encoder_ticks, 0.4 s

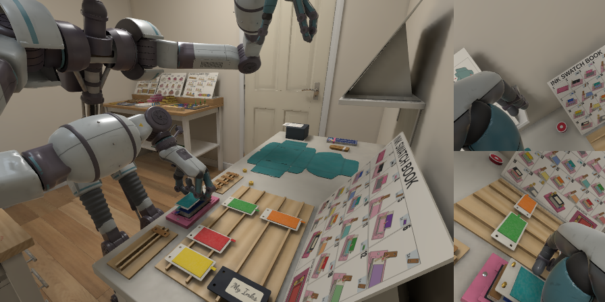R joints 73 40 -84 134 17 -96 85, 505 -34 42, 0 -3 -100, 100 1 0, 27, tips 24 25 134, 25 91 135, 9 55 84. L joints 103 53 -46 118 68 -105 51, 660 240 496, 0 0 -100, -100 0 0, 119, tips 22 14 152, 30 -130 154, 6 -130 154. Torso joints 483. Base. Camera 906 -455 412, -51 78 -36, 84 54 -2
2874,2501,1092,3567,2236,956,3017,27,24,25,134,25,91,135,9,55,84,3215,2646,1529,3386,2820,852,2632,119,22,14,152,30,-130,154,6,-130,154,483,0,0,2048

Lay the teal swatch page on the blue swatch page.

2873,2501,1090,3565,2232,957,3016,12,24,29,133,26,87,134,9,55,84,3215,2646,1529,3386,2820,852,2632,119,22,14,152,30,-130,154,6,-130,154,482,0,0,2048
